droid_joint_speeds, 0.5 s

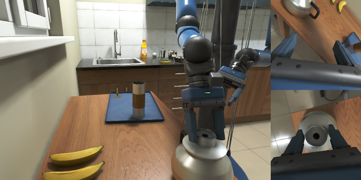R joints -17 43 40 9 -61 158, 715 12 144, 33 24 -91, 60 -80 1, 63. L joints -28 -19 116 1 -43 -161, 445 21 171, 71 -39 -59, -28 -92 27, 94. Torso joints 745. Camera 1130 22 387, -85 -43 -31, -46 89 0

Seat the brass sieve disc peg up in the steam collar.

[0.00, -0.04, 0.15, -0.01, -0.11, 0.02, 0.27, 0.00, 0.00, 0.00, 0.00, 0.00, 0.00, 0.00, 0.000]
